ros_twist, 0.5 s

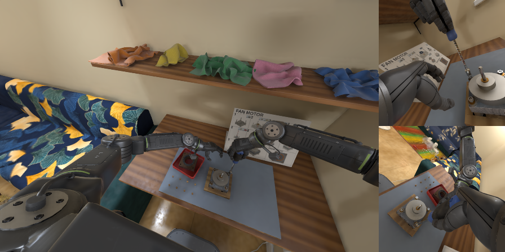R 480 -76 249, -2 -7 -100, -13 99 -6, 22, tips 13 21 105, 20 55 106, 5 55 105, -9 36 47, -18 35 43. L 518 13 142, -4 -43 -90, -51 79 -35, 49, tips 13 -8 104, 20 -70 106, 5 -70 105, -8 -34 55, -18 -33 50. Base. Camera 131 26 753, 66 23 -71, 33 -94 0

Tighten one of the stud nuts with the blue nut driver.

right_twist: {linear: {x: -0.001, y: 0.002, z: 0.001}, angular: {x: 0.02, y: -0.01, z: 0.91}}
right_gripper: {position: 0.007}
right_thumb: {thumb_x: 0.000, thumb_y: 0.000, thumb_z: 0.000}
right_index: {index_x: 0.000, index_y: 0.000, index_z: 0.000}
right_middle: {middle_x: 0.000, middle_y: 0.000, middle_z: 0.000}
right_ring: {ring_x: 0.000, ring_y: 0.000, ring_z: 0.000}
right_little: {little_x: 0.000, little_y: 0.000, little_z: 0.000}
left_twist: {linear: {x: 0.000, y: 0.001, z: 0.000}, angular: {x: 0.00, y: 0.00, z: 0.00}}
left_gripper: {position: 0.050}
left_thumb: {thumb_x: 0.000, thumb_y: 0.000, thumb_z: 0.000}
left_index: {index_x: 0.000, index_y: 0.000, index_z: 0.000}
left_middle: {middle_x: 0.000, middle_y: 0.000, middle_z: 0.000}
left_ring: {ring_x: 0.000, ring_y: 0.000, ring_z: 0.000}
left_little: {little_x: 0.000, little_y: 0.000, little_z: 0.000}
cmd_vel: {linear: {x: 0.000, y: 0.000}, angular: {z: 0.000}}
